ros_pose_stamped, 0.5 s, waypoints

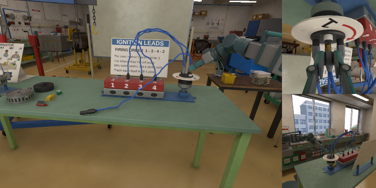R 384 -614 200, 57 -52 -64, 68 74 1, 18. Base. Camera 612 288 389, 7 -92 -38, -100 -9 3
pose: {position: {x: 0.3835, y: -0.6139, z: 0.1998}, orientation: {x: 0.331, y: 0.842, z: -0.150, w: 0.398}}
gripper: {position: 0.0176}
base: {forward: 0.0000, left: 0.0000, turn_left: 0.000}

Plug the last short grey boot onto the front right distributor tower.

pose: {position: {x: 0.3835, y: -0.6139, z: 0.1898}, orientation: {x: 0.332, y: 0.842, z: -0.149, w: 0.399}}
gripper: {position: 0.0000}
base: {forward: -0.0003, left: 0.0001, turn_left: 0.000}
